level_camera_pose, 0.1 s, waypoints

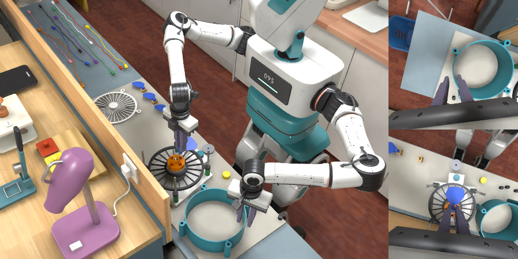R -42 1101 965, 0 100 0, 72 0 -70, 12. L 174 1153 691, 0 100 0, -89 0 45, 26. Base. Camera 1272, 0 72 69, 100 -1 0
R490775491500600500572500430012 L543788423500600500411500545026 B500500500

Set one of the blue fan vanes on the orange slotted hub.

R490779491500600500572500431000
